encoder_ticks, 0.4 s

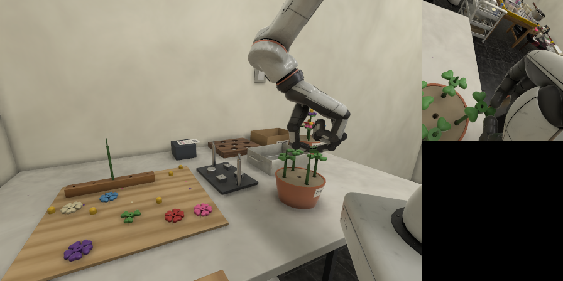R joints 36 1 134 -54 89 120, 227 -263 186, 0 0 -100, -98 -20 0, 6, tips 24 46 155, 25 84 157, 9 63 94, -14 59 84, -30 57 76. Torso joints 582. Base. Camera 290 298 365, 37 -89 -27, -92 -38 -1
2461,2057,3568,1437,3059,3418,6,24,46,155,25,84,157,9,63,94,-14,59,84,-30,57,76,582,0,0,2048

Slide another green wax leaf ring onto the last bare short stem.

2460,2078,3577,1447,3021,3449,0,25,51,153,26,79,155,9,64,91,-14,60,81,-31,59,74,582,0,0,2048
